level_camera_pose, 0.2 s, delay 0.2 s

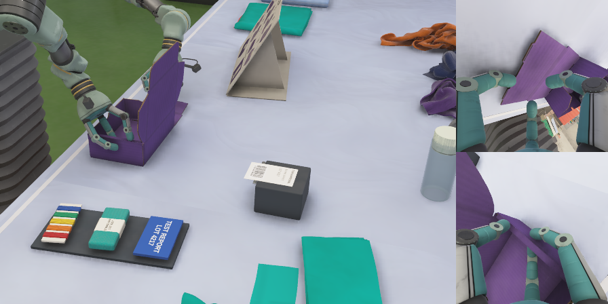R -267 806 1378, 53 74 -42, -76 63 14, 32, tips 0 -47 145, 9 -1 145, -13 8 145. L -180 830 1710, -15 83 -54, 72 -28 -63, 49, tips 0 31 133, 30 -18 134, -27 -16 132. Base. Camera 1656, 1 51 86, 100 -3 0
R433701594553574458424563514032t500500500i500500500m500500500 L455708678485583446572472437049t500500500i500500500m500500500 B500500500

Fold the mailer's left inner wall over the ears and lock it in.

R434703594551575458422561515018t500507500i486498493m504501499 L454701675482574436573466440033i492504498
